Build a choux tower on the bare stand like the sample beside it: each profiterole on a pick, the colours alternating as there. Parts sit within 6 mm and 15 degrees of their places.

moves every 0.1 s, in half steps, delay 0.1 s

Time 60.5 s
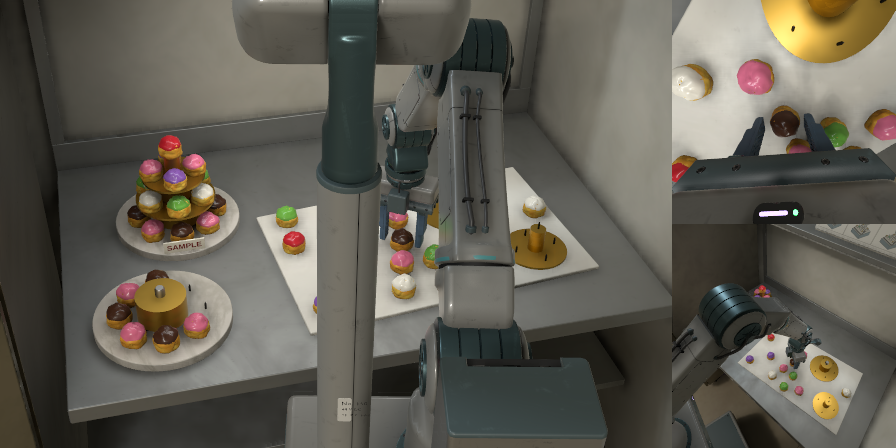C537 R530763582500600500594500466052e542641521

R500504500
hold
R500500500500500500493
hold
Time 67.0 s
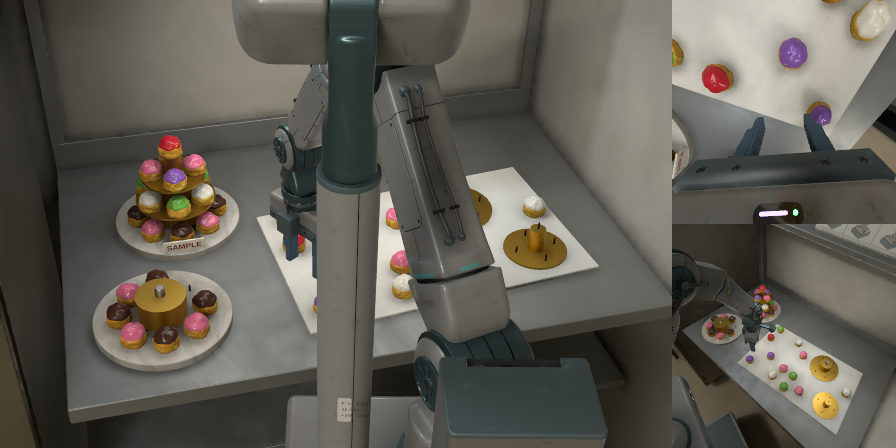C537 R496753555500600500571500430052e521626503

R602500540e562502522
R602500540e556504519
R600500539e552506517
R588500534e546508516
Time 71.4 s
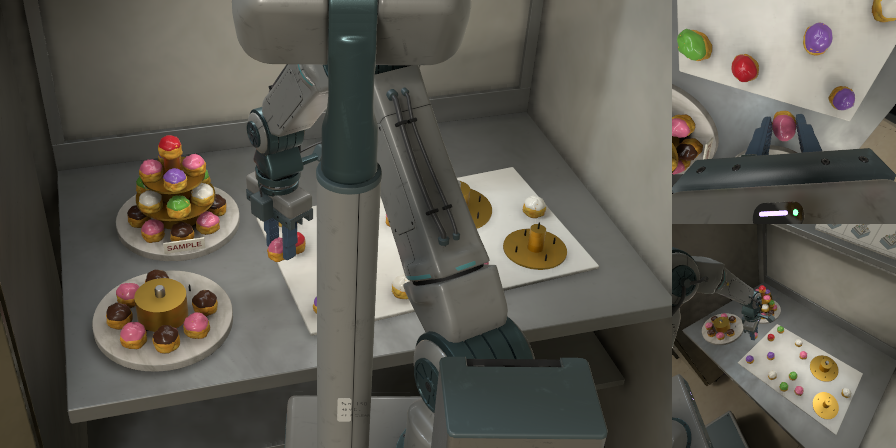C537 R474749556500600500567500426032e509630502

R399492478500504500500
R402492479
R408494481500502500500
R426494485
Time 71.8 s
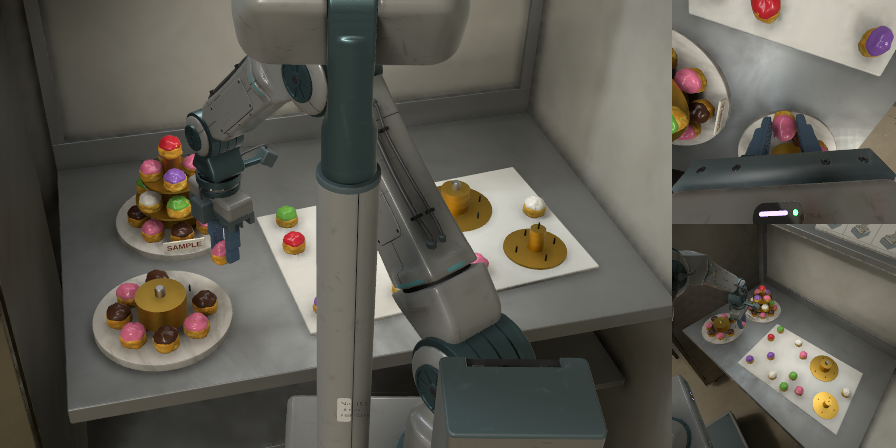C537 R453747552501600500565499424032e498634499

R449496489500502502500
R473498495
hold
hold
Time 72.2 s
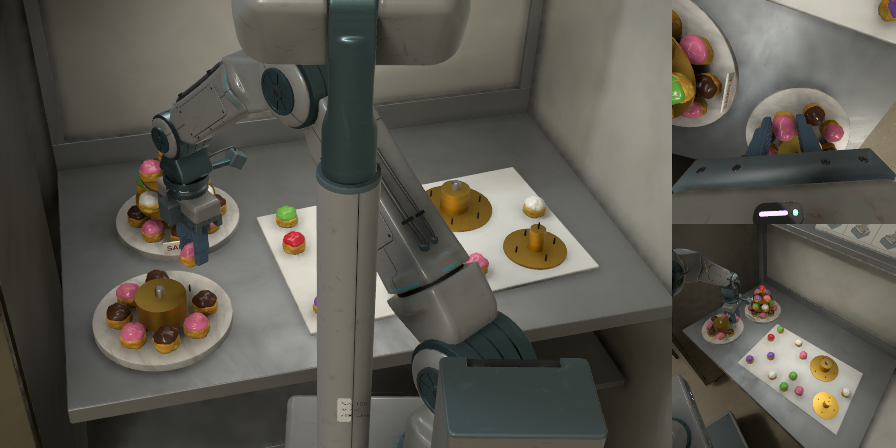C537 R446747551500600500565500424032e495636499

hold
hold
R495518494
R489538491
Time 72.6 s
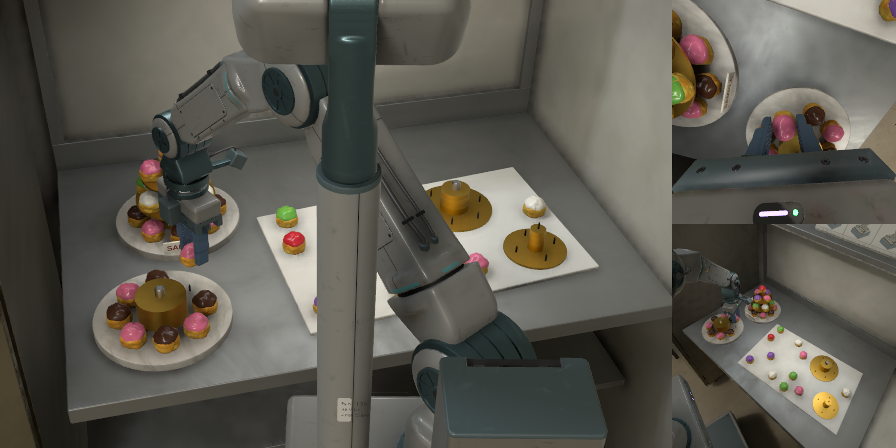C537 R445749550500600500565500424032e494636499

R489548491
R493544493
R498536496
R500528498
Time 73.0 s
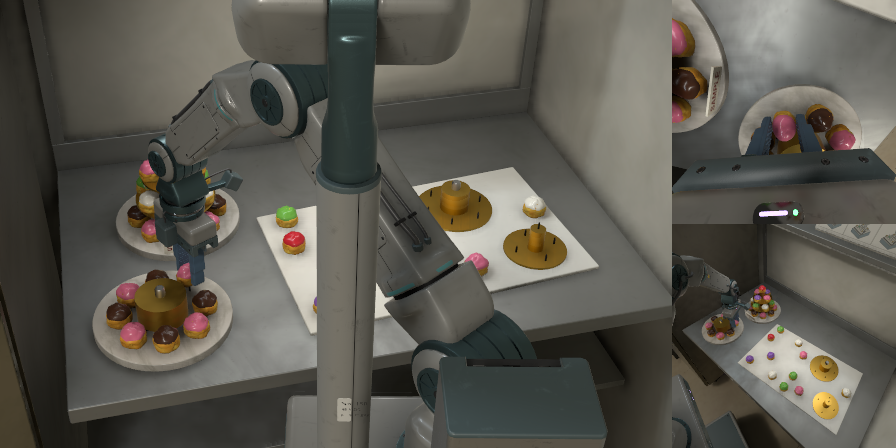C537 R444758549500600500564500424032e491641501

R500520500
R500514500
R500510500
R500506500
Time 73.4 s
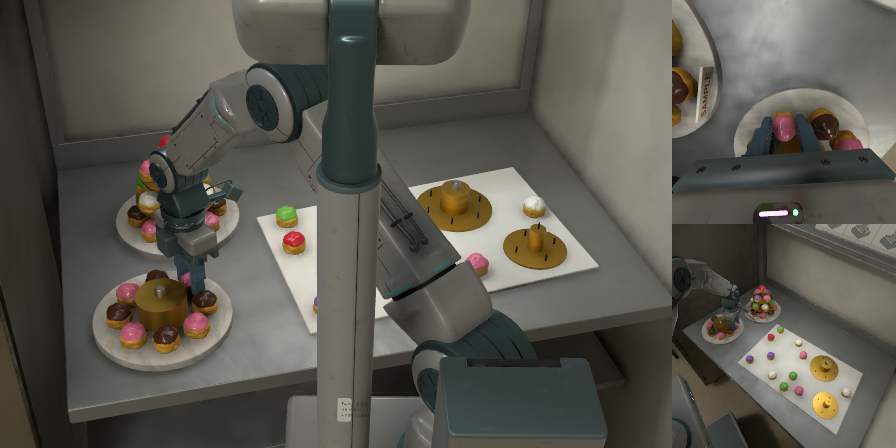C537 R444761549500600500565500424032e490643502

R500502500
R500502500
hold
hold
R500502500500500500513
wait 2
